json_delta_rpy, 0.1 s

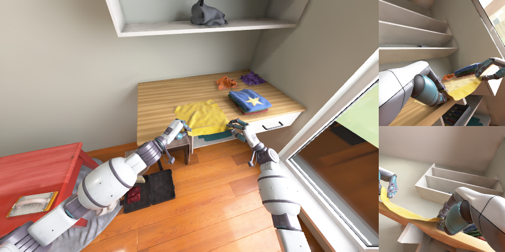R 747 -242 809, 73 64 -24, 23 11 97, 1, tips 22 45 154, 30 65 155, 6 67 155. L 696 9 831, 53 -53 -66, -65 24 -72, 0, tips 21 -48 154, 32 -63 155, 5 -58 154. Base. Head 0 46. Camera 229 0 1351, 69 0 -72, 0 -100 0

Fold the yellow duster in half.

{"right": {"position": {"x": 0.0, "y": 0.4, "z": 1.4}, "grip": 0.00, "thumb": {"thumb_x": 0.1, "thumb_y": 2.5, "thumb_z": -0.1}, "middle": {"middle_x": 0.0, "middle_y": -1.4, "middle_z": 0.0}}}
